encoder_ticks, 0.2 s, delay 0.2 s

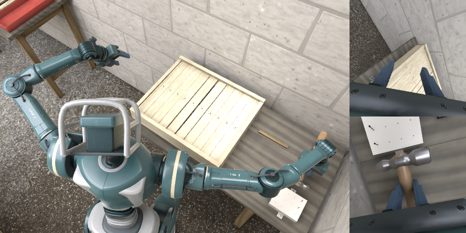R joints 106 89 -121 45 -82 88 160, 236 -749 73, -14 7 -99, 43 90 0, 23. L joints 128 47 -109 103 -78 56 81, 539 142 341, 54 -37 -76, 24 -79 56, 60. Torso joints 259. Base. Camera -266 -313 1287, 49 14 -86, 19 -98 -5
3254,3064,669,2560,1115,3051,3870,23,3502,2588,813,3219,1164,2687,2965,60,259,0,0,2048

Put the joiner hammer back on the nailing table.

2974,2910,614,2307,1436,2966,3754,0,3502,2589,813,3220,1164,2687,2965,60,259,0,0,2048
